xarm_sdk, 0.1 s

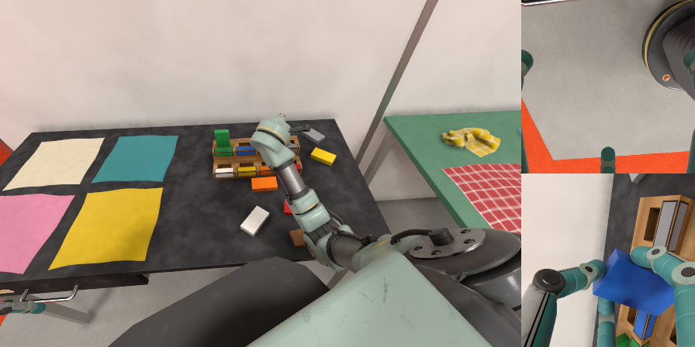R 603 -378 980, 67 -53 -51, -23 51 -83, 37, tips 0 -11 147, 31 16 149, -31 16 149. L 378 380 951, 0 0 -100, 0 -100 0, 142, tips 0 82 147, 71 -41 147, -71 -41 147. Base. Head -28 49. Camera 94 -36 1449, 58 -32 -75, -48 -88 0
right.set_servo_cartesian([603.1, -377.6, 980.3, -121.6, 12.7, -136.1])
right.set_gripper_position(224)
right.move_thumb(0.0, -11.3, 147.3)
right.move_index(30.5, 15.6, 149.1)
right.move_middle(-30.9, 15.7, 149.1)
left.set_servo_cartesian([378.2, 379.6, 950.8, 179.7, -0.1, 0.0])
left.set_gripper_position(850)
left.move_thumb(0.0, 82.0, 146.6)
left.move_index(71.1, -41.0, 146.5)
left.move_middle(-71.1, -41.1, 146.5)
base.move(0.0, 0.0, 0.0)
head.move(-28.5, 48.7)

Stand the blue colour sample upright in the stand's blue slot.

right.set_servo_cartesian([628.0, -352.6, 979.4, -112.6, 10.1, -128.6])
right.set_gripper_position(138)
right.move_thumb(0.0, -9.3, 146.5)
right.move_index(19.5, 12.6, 146.8)
right.move_middle(-19.9, 11.8, 146.3)
left.set_servo_cartesian([378.3, 379.4, 950.9, 179.8, -0.1, 0.0])
